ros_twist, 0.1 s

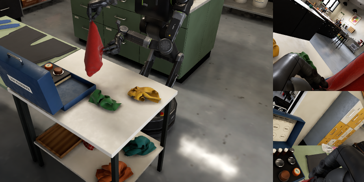R 583 -70 402, 20 -25 -95, 60 -73 32, 0, tips 17 44 124, 25 50 126, 6 42 123, -10 43 56, -22 42 51. L 526 -30 190, 90 -36 -24, -37 -93 1, 0, tips 16 -38 125, 25 -49 125, 6 -49 125, -10 -43 56, -22 -42 51. Base. Camera 1643 998 1044, -65 -45 -61, -59 81 3

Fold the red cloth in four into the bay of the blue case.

right_twist: {linear: {x: -0.014, y: -0.005, z: -0.007}, angular: {x: 0.09, y: 0.06, z: 0.24}}
right_gripper: {position: 0.000}
right_thumb: {thumb_x: 0.000, thumb_y: 0.000, thumb_z: 0.000}
right_index: {index_x: 0.000, index_y: 0.000, index_z: 0.000}
right_middle: {middle_x: 0.000, middle_y: 0.000, middle_z: 0.000}
right_ring: {ring_x: 0.000, ring_y: 0.000, ring_z: 0.000}
right_little: {little_x: 0.000, little_y: 0.000, little_z: 0.000}
left_twist: {linear: {x: -0.020, y: 0.055, z: 0.023}, angular: {x: -0.04, y: -0.08, z: -0.59}}
left_gripper: {position: 0.000}
left_thumb: {thumb_x: 0.000, thumb_y: 0.000, thumb_z: 0.000}
left_index: {index_x: 0.000, index_y: 0.000, index_z: 0.000}
left_middle: {middle_x: 0.000, middle_y: 0.000, middle_z: 0.000}
left_ring: {ring_x: 0.000, ring_y: 0.000, ring_z: 0.000}
left_little: {little_x: 0.000, little_y: 0.000, little_z: 0.000}
cmd_vel: {linear: {x: 0.000, y: 0.000}, angular: {z: 0.00}}
